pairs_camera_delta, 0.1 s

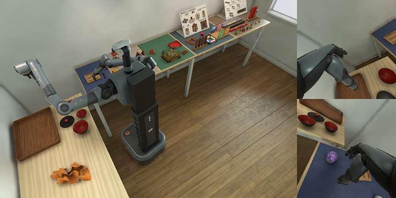R -467 -199 1695, 7 68 73, -99 15 -5, 76, tips 16 0 123, 28 93 125, 6 93 125, -13 40 67. L -829 -145 1307, 5 63 78, 62 59 -52, 96, tips 17 13 122, 29 -106 123, 6 -107 125, -18 -107 121. Base. Camera 1300, -5 -63 -78

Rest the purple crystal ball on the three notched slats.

R: position x=-31 y=+34 z=-18 rotation rx=+2.4 ry=-3.2 rz=-2.9 grip=-1 thumb thumb_x=+0 thumb_y=+0 thumb_z=+0 index index_x=+0 index_y=+0 index_z=+0 middle middle_x=+0 middle_y=+1 middle_z=+0 ring ring_x=+0 ring_y=+0 ring_z=-1 | L: position x=+0 y=+0 z=+0 rotation rx=+0.0 ry=+0.0 rz=+0.0 | base forward=+0 left=+0 turn_left=+0.0
